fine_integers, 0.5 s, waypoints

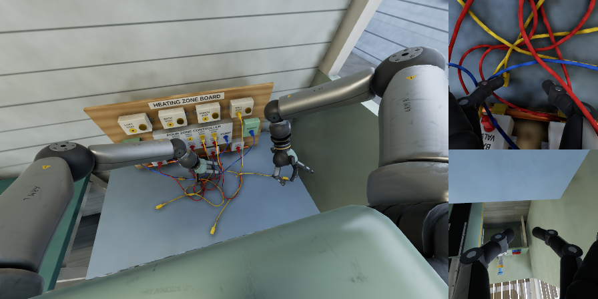R 328 -347 186, -57 -14 -81, 13 -99 8, 25, tips 0 -22 145, 23 102 129, 0 21 146, -23 103 129. L 544 -4 37, 23 -21 -95, 22 96 -16, 55, tips 0 37 144, 23 -102 129, 0 -36 146, -23 -103 129. Base. Camera 128 -20 775, 58 -14 -80, -24 -97 0
32811,-34706,18643,28840,1487,-9178,2502,0,-2177,14477,2303,10241,12910,0,2094,14634,-2303,10261,12923,54447,-443,3675,2878,28585,-2782,5507,0,3715,14434,2303,-10228,12909,0,-3562,14614,-2303,-10291,12892,0,0,0

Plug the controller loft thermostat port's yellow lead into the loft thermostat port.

32808,-34690,18652,28837,1483,-9174,2493,0,-2226,14444,2303,10209,12940,0,2069,14629,-2303,10256,12933,54518,-2,3625,2401,28685,-2003,8534,0,5287,14442,2303,-10230,12907,0,-5204,14619,-2303,-10360,12815,12,5,-1
